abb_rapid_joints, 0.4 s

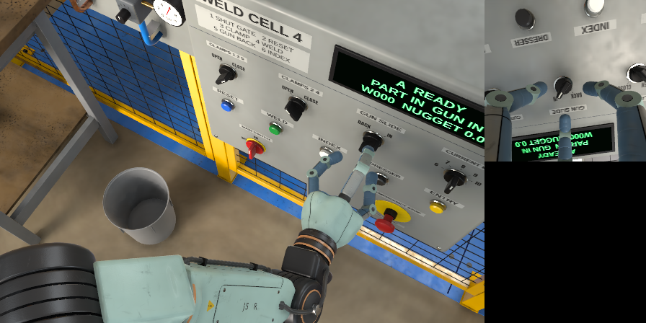R joints 42 9 130 -52 -61 -19, 500 -227 1195, 99 2 -14, 7 77 64, 56, tips 0 -36 147, 31 18 146, -31 18 146. Torso joints 288. Camera 138 -265 1941, 34 25 -91, 50 -86 -5
MoveAbsJ [42.0,8.7,130.5,-51.7,-61.0,-19.3], vmax, fine, tool0;
g_MoveTo 56.4;
Set_thumb [0.0,-36.4,146.7];
Set_index [31.4,17.8,146.3];
Set_middle [-31.4,17.8,146.3];
Set_torso [288.0];

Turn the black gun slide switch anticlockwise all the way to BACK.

MoveAbsJ [41.3,9.9,130.4,-49.6,-62.5,-20.8], vmax, fine, tool0;
g_MoveTo 38.9;
Set_thumb [0.0,-24.4,146.7];
Set_index [21.4,12.8,146.3];
Set_middle [-21.4,12.8,146.3];
